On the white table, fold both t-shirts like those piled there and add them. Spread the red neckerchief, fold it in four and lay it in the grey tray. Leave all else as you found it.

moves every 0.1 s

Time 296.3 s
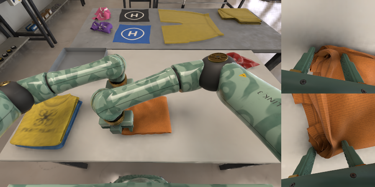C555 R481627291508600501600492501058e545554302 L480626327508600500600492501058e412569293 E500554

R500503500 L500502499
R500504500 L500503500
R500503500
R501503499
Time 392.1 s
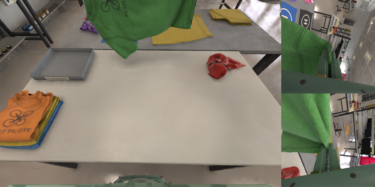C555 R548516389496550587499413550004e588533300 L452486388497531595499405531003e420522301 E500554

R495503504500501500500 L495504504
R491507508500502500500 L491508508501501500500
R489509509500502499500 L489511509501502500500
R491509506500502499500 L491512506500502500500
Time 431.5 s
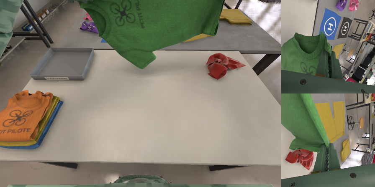C555 R563513368499565576500424565004e596533296 L457534370500565576500424565004e408541298 E500554

R500497528505500499500 L500499526505500500500
R500499527505500499500 L500500526
R500499527504500500500 L500500525503500500500
R500500526503500500500 L499501524
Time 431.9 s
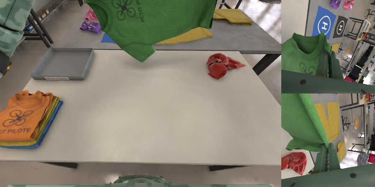C555 R563512382500561579500421561004e589533299 L457534383500561579500421561004e412542300 E500554

R500501524503500500500 L500502523503500500500
R500502523503500500500 L500503522503500500500
R501503522503501500500 L500504520503500500500
R501502513 L499503512
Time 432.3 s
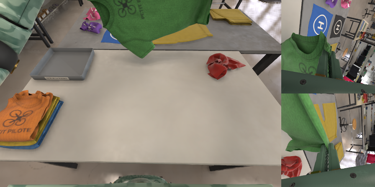C555 R563514392500559581500419559004e585531300 L457535392500559581500419559004e417541301 E500554

R500500504
hold
hold
hold
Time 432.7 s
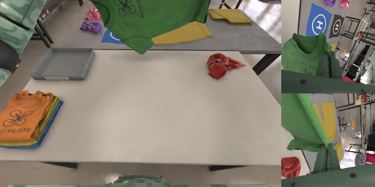C555 R563514393500558582500418558004e584531301 L457535393500558582500418558004e417541302 E500554

hold
hold
L500499499
hold
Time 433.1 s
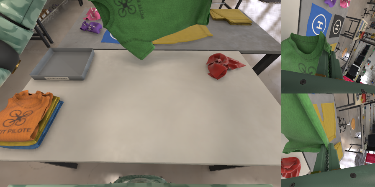C555 R563514393500558582500418558004e584531301 L457536393500558581500419558004e417541301 E500554

hold
hold
hold
hold
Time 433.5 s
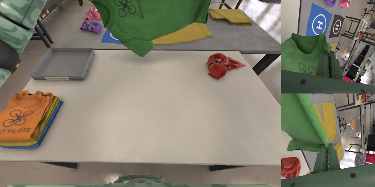C555 R563514393500558582500418558004e584531301 L457536393500558581500419558004e417541301 E500554

hold
hold
hold
hold
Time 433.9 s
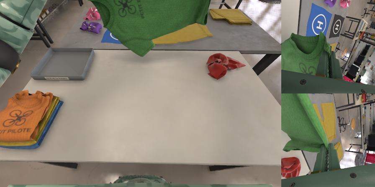C555 R563514393500558582500418558004e584531301 L457536393500558581500419558004e417541301 E500554

hold
hold
hold
hold
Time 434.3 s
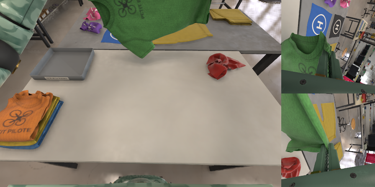C555 R563514393500558582500418558004e584531301 L457536393500558581500419558004e417541301 E500554

hold
hold
hold
hold
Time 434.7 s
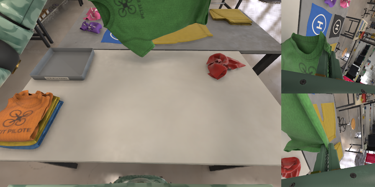C555 R563514393500558582500418558004e584531301 L457536393500558581500419558004e417541301 E500554

hold
hold
hold
hold
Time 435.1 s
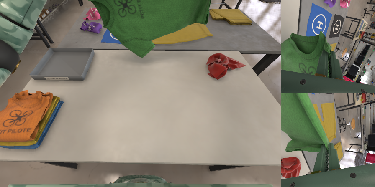C555 R563514393500558582500418558004e584531301 L457536393500558581500419558004e417541301 E500554

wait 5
E500486
E500460
E500433
E500418
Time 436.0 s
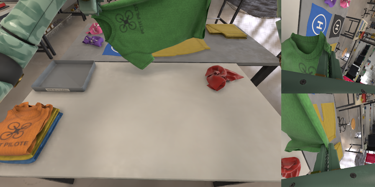C548 R563517392500558582500418558004e584534299 L457538392500558581500419558004e417544300 E500547

E500427
E500452
hold
hold
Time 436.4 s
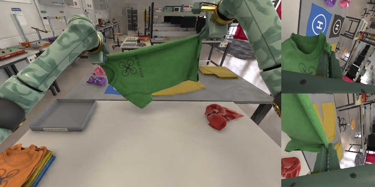C533 R563523389500558582500418558004e584540297 L457544389500558581500419558004e417550297 E500533

hold
hold
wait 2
R501504499
R501508499
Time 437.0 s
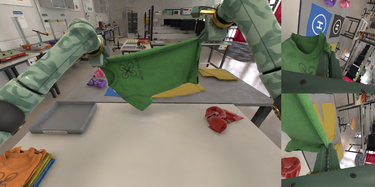C533 R563524389500558582500418558004e585541297 L457545389500558581500419558004e417550297 E500532

R502512500
R502513500
R501515499
R501515499
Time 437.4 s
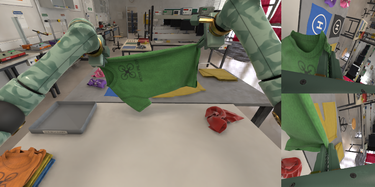C533 R563529389500558582500418558004e587545296 L457545389500558581500419558004e417550297 E500532

R502516499
R503516499
R502515499
R502515500
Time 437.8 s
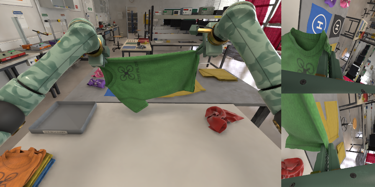C533 R564536389500558582500418558004e589550295 L457545389500558581500419558004e417550297 E500532

R501514500501499500500
R502514499
R502512499
R501511499
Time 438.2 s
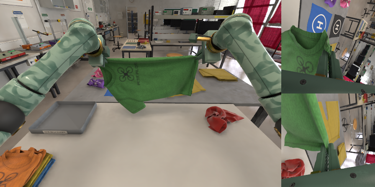C533 R565542390499557582499418557004e591555294 L457545389500558581500419558004e417550297 E500532

R500506499
hold
hold
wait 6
E500504
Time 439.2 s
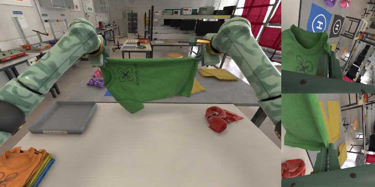C533 R565544390499557582499418557004e592556293 L457545389500558581500419558004e417550297 E500532

E500523
E500551
E500576
E500581
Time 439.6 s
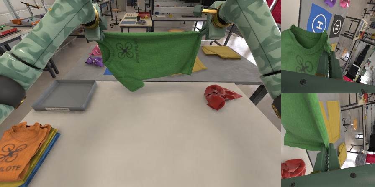C545 R565539391499557582499418557004e592551295 L457540391500558581500419558004e417545299 E500544

E500564
hold
hold
hold
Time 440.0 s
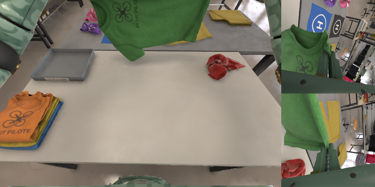C555 R565535393499557582499418557004e592547297 L457536393500558581500419558004e417541301 E500554

hold
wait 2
R501501499 L500500499
R501508499 L500506498
R500516499 L500512496
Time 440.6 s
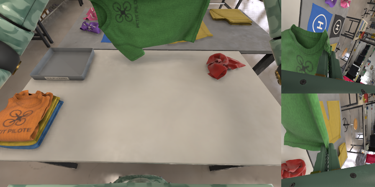C555 R565537393499557582499418557004e592548297 L457538393500558581500419558004e417542301 E500554

R500521498499501500500 L499515494
R499521497 L499514492
R499520496 L499513490499500500500
R499520495499500500500 L500511488498500500500
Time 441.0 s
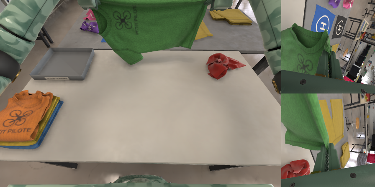C555 R565545393500558582500418558004e594553295 L457543390500558581500419558004e414547300 E500554

R500520494 L500509484497500500500
R500518492 L499507481497500501500
R499516489499500500500 L500507478497500500500
R499514485497500500500 L500506477497499500500
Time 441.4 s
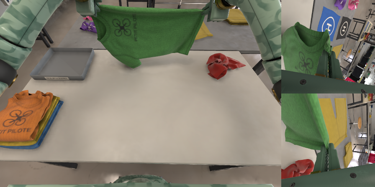C555 R564554389500559581500419559004e596558292 L457547381500562579500421562004e410549298 E500554

R500512479496500500500 L500508477496499500500
R500512474496500500500 L500511479496500500500
R501512473496500500500 L500514480495500500500
R500514474496500500500 L500517482494500500500
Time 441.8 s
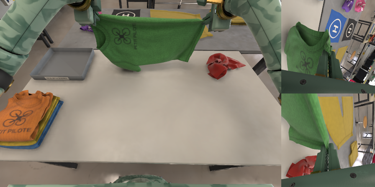C555 R564559378500563577500423563004e601562288 L457552373500567575499425567004e407552296 E500554

R500517476495500500500 L500519483494500500500
R500520479494500500500e506510491 L499519483495500500500
R500522480493500500500 L500518482495500500500
R500523481493500500500 L500517481494500500500
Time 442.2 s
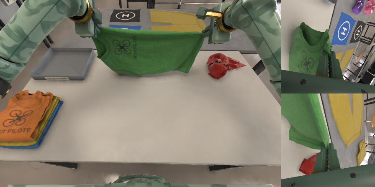C555 R564568369500570572500428570004e604566283 L457560366500572569499431572004e404555294 E500554

R501521480493500500500 L500514480494500501500e496505496
R500518479493500500500 L500512478493500501500
R500515477493500500500 L500510477493500500500
R500513476493500500500 L499509477493500500500
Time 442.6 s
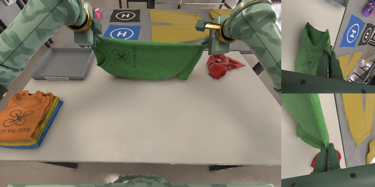C555 R564576361500576565500435576004e608568280 L457566357500578563500437578004e401557292 E500554

R500512475493500500500 L500508477493500500500
R500510474492500500500 L500507477493500500500
R500509474492500500500 L500507478494500500500
R500508476493500500500 L500507479494500500500
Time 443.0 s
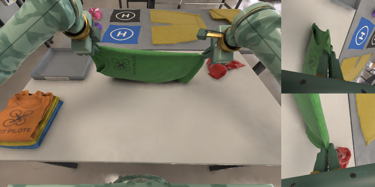C555 R564580350500582557500443582004e612567276 L457569348500583556500444583004e398555291 E500554

R500508477493500500500 L499506480494500500500
R500508477493500500500 L500506480494500500500
R500507478493500500500 L500505481494500500500
R500506479494500500500e505498495 L500505482494500500500e496496499
